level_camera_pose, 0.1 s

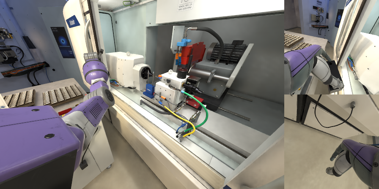R 329 816 -272, -32 88 -36, 90 39 16, 13, tips 14 27 125, 15 67 125, 6 43 74, -10 40 66. L -321 233 747, 28 72 64, 90 4 -43, 52, tips 22 0 125, 14 -89 126, 7 -45 63, -10 -43 56. Base. Head 37 31. Camera 1456, 0 52 85, 100 0 0
R582704182468588464590539516013t500500500i500500500m500500500r500500500 L420558437528572564590504457052t500500500i500500500m500500500r500500500 B500500500 E500500

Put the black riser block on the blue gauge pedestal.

Rt500501500i500499499 L420558437528571564590504457037t501467498i503530497m500501500r500501501
